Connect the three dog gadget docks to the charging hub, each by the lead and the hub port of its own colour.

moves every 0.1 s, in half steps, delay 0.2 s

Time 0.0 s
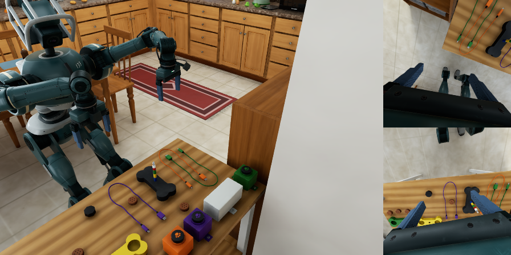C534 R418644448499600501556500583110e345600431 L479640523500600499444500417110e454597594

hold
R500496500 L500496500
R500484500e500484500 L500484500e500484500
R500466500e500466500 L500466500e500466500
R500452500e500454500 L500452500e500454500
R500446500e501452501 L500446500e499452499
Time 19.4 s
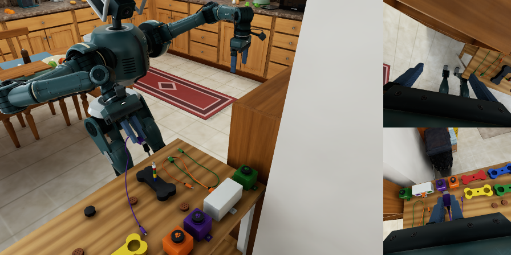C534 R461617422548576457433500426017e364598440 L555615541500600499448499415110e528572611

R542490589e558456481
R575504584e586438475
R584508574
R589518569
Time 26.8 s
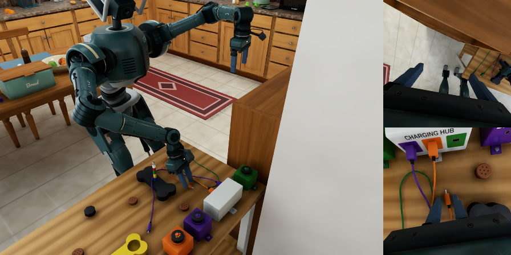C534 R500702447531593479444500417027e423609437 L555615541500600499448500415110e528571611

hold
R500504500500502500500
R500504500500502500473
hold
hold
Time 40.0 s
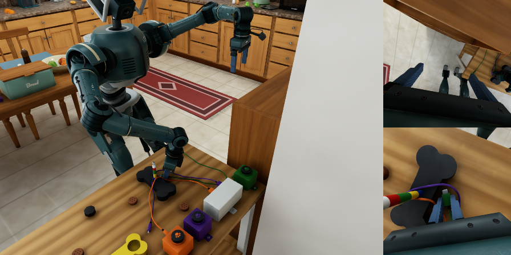C534 R475702460471596503511500599017e427614440 L555615541500600499448499415110e528572610

R501492499
R507476498500502500500
R514452500500516500500
R516434501500532500500
R517430503500552500500
R518434504500566500500
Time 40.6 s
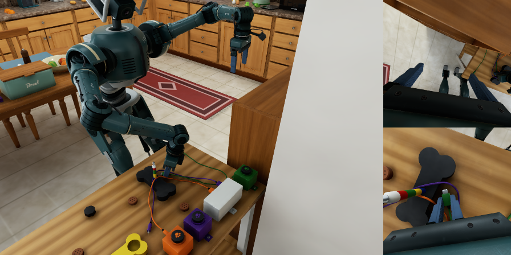C534 R477694460471596506522500598017e426610439 L555615541500600499448499415110e528572610

R520440503500574500500e483474492
R518446501501574499500e479472490
R518450501501576499500
R517454500501576501500
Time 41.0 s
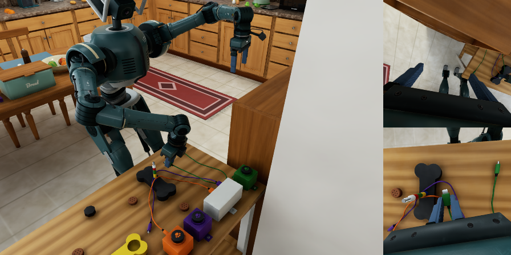C534 R481682460477596518562500579017e423605437 L555615541500600499448499415110e528571611

R520454500500576500500
R521458495500576500500
R523460491501576499500
R524464487501576499500
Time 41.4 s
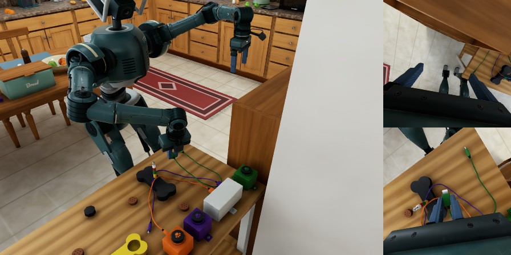C534 R486671460492596528596500528017e417602435 L555615541500600499448499415110e528572610

R525470480500578500500e482482496
R528478474500578500500
R529488467500576500500
R528498463500576500500
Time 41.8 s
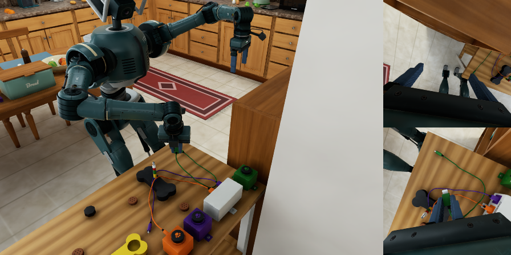C534 R491664456508596528596500472017e413598434 L555615541500600499448499415110e528572610

R528506460500576500500
R525512460501576499500
R522518460501578499500e500494500
R522520460500578500500
